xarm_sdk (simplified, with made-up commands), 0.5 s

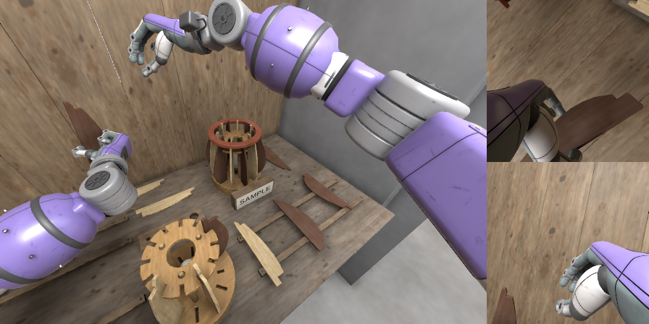R 601 195 463, 5 71 -70, 61 54 58, 20, tips 15 29 125, 24 64 126, 6 64 125, -10 40 66. L 565 364 290, 44 89 12, -90 43 12, 37, tips 16 -12 114, 15 -81 115, 6 -45 62, -10 -43 56. Base. Camera 148 -4 557, 77 -4 -64, -5 -100 0
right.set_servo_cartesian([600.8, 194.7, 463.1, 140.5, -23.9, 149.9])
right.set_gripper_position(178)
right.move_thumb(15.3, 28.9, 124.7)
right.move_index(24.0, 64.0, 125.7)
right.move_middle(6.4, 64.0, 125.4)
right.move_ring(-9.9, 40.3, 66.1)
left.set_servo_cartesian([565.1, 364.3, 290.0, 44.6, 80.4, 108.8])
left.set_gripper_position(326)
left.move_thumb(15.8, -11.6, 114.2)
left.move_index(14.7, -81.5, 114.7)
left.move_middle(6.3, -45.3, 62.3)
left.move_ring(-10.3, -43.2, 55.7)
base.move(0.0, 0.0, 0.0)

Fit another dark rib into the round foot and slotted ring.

right.set_servo_cartesian([600.6, 194.5, 462.6, 140.4, -23.7, 149.9])
right.set_gripper_position(176)
right.move_thumb(15.5, 28.9, 124.7)
right.move_middle(6.3, 64.1, 125.4)
right.move_ring(-9.9, 40.4, 65.9)
left.set_servo_cartesian([605.9, 284.0, 348.2, 39.9, 52.9, 93.4])
left.set_gripper_position(189)
left.move_thumb(15.4, -19.0, 113.6)
left.move_index(16.2, -74.1, 113.6)
left.move_middle(6.3, -45.3, 62.2)
left.move_ring(-10.3, -43.2, 55.6)
